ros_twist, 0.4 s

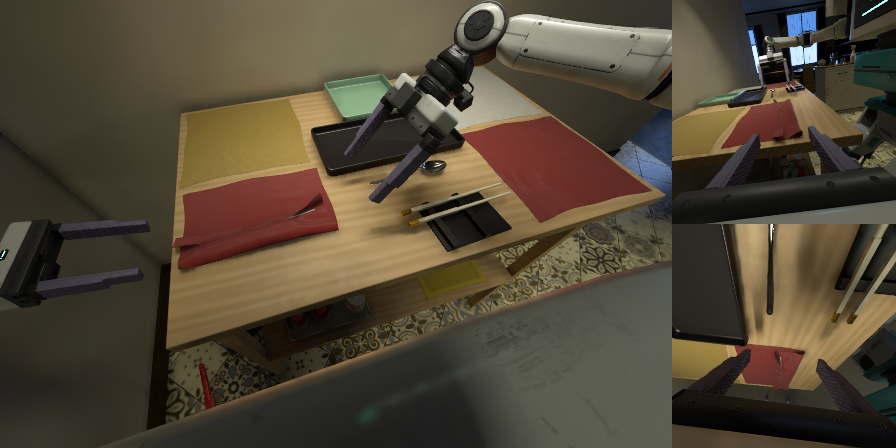R 474 -181 80, -4 62 -78, -100 -2 4, 120. L 451 237 41, 0 -98 -22, -100 0 0, 88. Base. Head -17 54. Camera 139 -22 423, 56 -17 -81, -30 -96 0

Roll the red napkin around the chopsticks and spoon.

right_twist: {linear: {x: -0.003, y: -0.046, z: 0.007}, angular: {x: 0.23, y: -0.09, z: -0.04}}
right_gripper: {position: 0.126}
left_twist: {linear: {x: -0.003, y: 0.001, z: -0.045}, angular: {x: -0.45, y: 0.00, z: 0.00}}
left_gripper: {position: 0.091}
cmd_vel: {linear: {x: 0.000, y: 0.000}, angular: {z: 0.000}}
head: {pan: 0.00, tilt: 0.00}
